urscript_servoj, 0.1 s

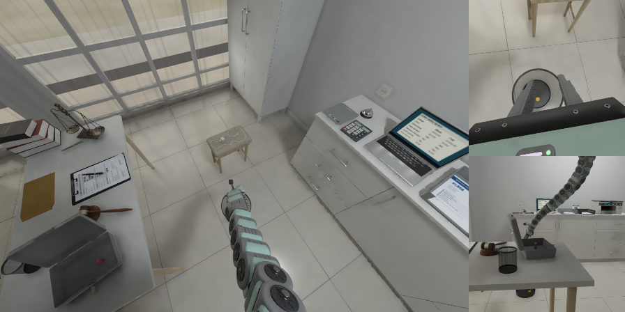R joints 50 11 -12 3 -38 -7 -13, 646 -233 605, 44 -23 -87, 0 -97 25, 44. Torso joints 363. Base. Camera 282 -33 1678, 48 -26 -84, -47 -88 0
servoj([0.8704, 0.1897, -0.2138, 0.0560, -0.6597, -0.1278, -0.2241])
rq_move(154)
set_torso([0.363])
set_base([0.000, 0.000, 0.0000])

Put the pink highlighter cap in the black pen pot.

servoj([0.8217, 0.1996, -0.1916, 0.0449, -0.6439, -0.1176, -0.1851])
set_torso([0.387])
